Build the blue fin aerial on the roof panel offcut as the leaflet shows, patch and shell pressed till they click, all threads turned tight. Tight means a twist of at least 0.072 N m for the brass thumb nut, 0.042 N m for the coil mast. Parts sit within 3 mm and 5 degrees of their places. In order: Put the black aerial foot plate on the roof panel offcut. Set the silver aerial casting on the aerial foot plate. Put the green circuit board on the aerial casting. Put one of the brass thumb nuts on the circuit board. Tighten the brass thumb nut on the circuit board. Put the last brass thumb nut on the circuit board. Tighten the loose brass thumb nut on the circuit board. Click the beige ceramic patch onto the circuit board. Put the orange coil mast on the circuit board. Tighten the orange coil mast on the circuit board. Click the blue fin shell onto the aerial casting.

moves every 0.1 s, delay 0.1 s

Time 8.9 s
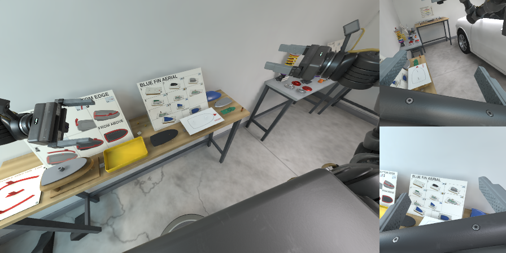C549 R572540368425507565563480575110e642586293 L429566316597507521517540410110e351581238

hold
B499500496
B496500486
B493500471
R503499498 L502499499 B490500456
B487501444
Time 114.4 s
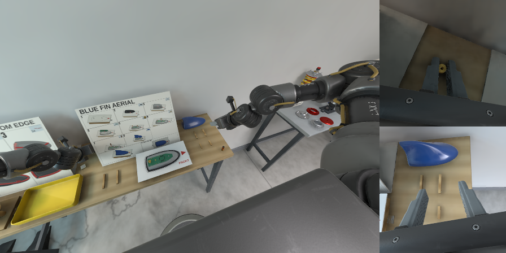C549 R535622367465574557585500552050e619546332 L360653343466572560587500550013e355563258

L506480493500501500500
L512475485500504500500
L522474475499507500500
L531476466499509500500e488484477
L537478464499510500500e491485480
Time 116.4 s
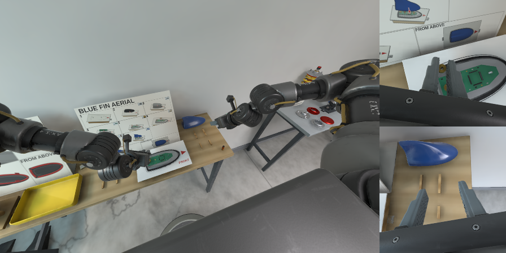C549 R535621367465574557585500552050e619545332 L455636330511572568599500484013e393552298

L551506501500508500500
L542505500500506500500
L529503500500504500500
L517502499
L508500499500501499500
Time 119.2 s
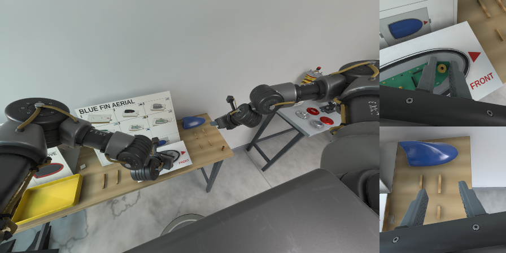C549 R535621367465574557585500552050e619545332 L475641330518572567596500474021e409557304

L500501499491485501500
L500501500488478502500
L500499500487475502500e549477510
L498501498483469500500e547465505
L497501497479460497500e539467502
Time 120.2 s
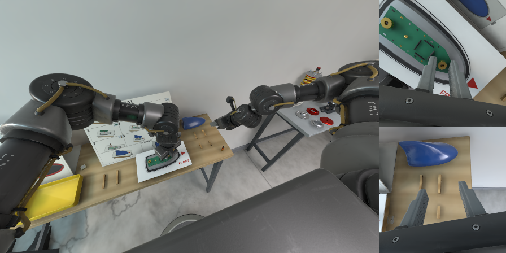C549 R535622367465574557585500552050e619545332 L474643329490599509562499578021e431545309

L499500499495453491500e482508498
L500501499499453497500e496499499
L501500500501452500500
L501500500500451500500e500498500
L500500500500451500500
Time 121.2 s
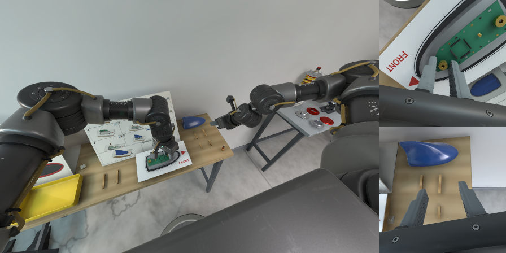C549 R535621367465574557585500552050e619545332 L474643328500600500409500541021e422550308

L499500500500482500500
hold
hold
L500500500500501500497
L500500500500501500497
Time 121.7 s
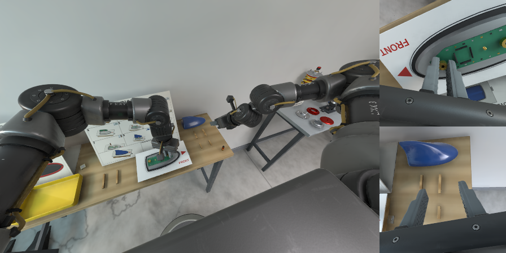C549 R535621367465574557585500552050e619545332 L474642329500600500403500526013e422550308

L500500500500500500497
L500500500500500500506
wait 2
L500500500500523500500
L500501500500547500500
L500501500500558500500e506487500
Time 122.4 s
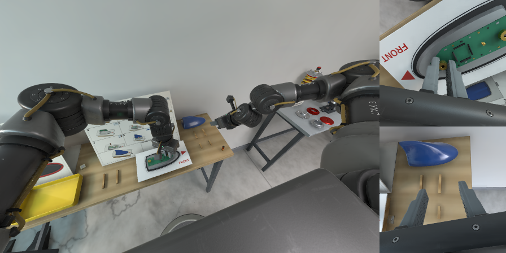C549 R535621367465574557585500552050e619545332 L475643329500600500417500556013e423549308

L500501500500558500500
L500501500500557500500
L500501500500557500500e507485500
L500501500500559500500
L500501500500558501500
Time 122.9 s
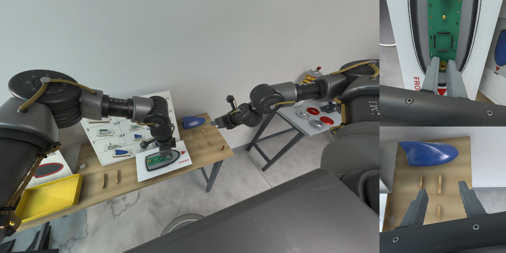C548 R535621367465574557585500552050e619545332 L475643329501600500506500600013e426541308

L500501500500558501500
L500501500500558500500e511485499
L500501500500558500500e507489499
L500501500500559500500e505496500
L500501500500559500500e501500500
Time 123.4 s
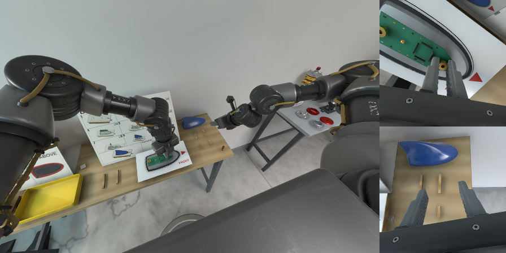C549 R535621367465574557585500552050e619545332 L474643329500600500584500554013e430536308

L500501500500559500500e502499500
L500501500500559500500e500502500
L500501500500558500500e499501500
L500501500500558500500e498501500
L500501500500558500500e500504501
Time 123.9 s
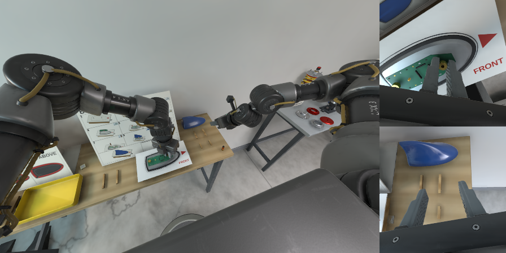C549 R535621367465574557585500552050e619545332 L474643328500600500589500454013e430535308

L500501500500558500500e499500500
L500501500500559500500e501501500
L500501500500558500500e502500500
L500501500500557500500e498502500
L500501500500558500500e499501500
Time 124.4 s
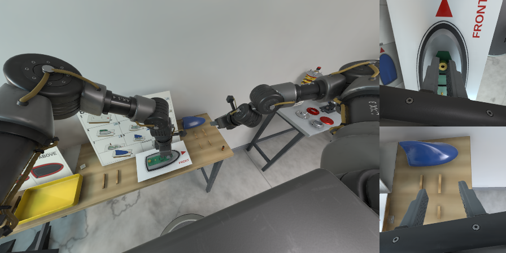C549 R535621367465574557585500552050e619545332 L474643328500600500494500400013e430535308

L500501500500558501500e501504501
L500501500500559501500
L500501500499554500500
L500501500499535500500
hold
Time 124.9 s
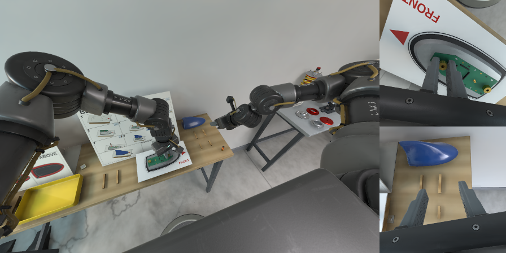C549 R535622367465574557585500552050e619546332 L474643329500600500419500442013e431534308

L500501500500502500500
hold
L500500500500500500500
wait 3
L500500500500499500510
L500500500500500500507
L500500500500500500500
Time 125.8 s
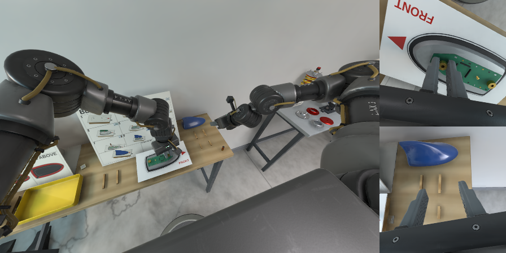C549 R535622367465574557585500552050e619546332 L474643328500600500416500446013e432534307

hold
L500500500500498500500
L500500500500481500500
L500500500500458500500
L499500499500445500500
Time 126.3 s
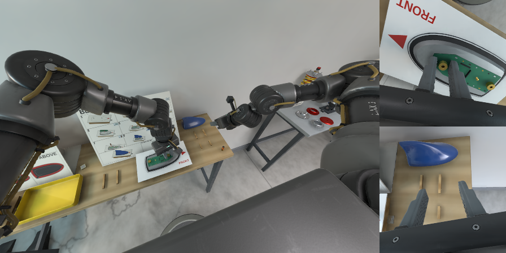C549 R535622367465574557585500552050e619546332 L475643329500600500421500439020e431534308

L499501499500442500500
L500500500501441500500
L500500500501442500500
L500500500500442500500
L500500500500441500500
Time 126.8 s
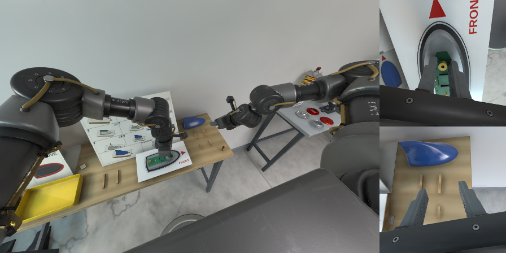C549 R535622367465574557585500552050e619546332 L475643328500600500511500401020e426542308

L500500499500441500500
L500500499500441500500e495511500
L500500500500441500500e498505500
Re500501500 L500500500500441500500e500502500
L500500500501441500500e499499500
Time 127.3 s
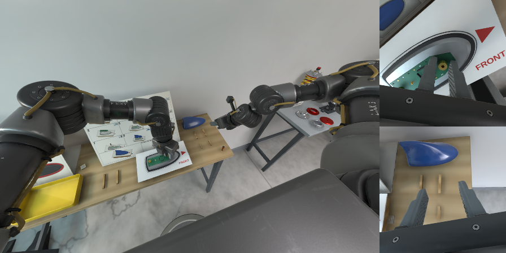C549 R535622367465574557585500552050e619546332 L475643328500600499592500462020e424549308

L500500500501442500500e499500500
L500500500500442500500e499503500
L500500500500442500500e501501500
L500500500500441500500e500501500
L500500500500441500500e501499500
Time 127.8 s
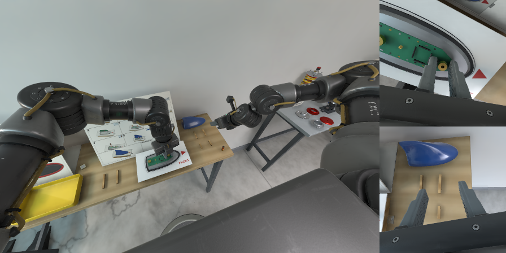C549 R535621367465574557585500552050e619546332 L474643328500600500579500561020e423549308

L500500499500441500500e500501500
L500500499500441500500e501498500
L500500499500441500500e501499500
L500499500500441500500e501498500
L500500500500441500500e499504500
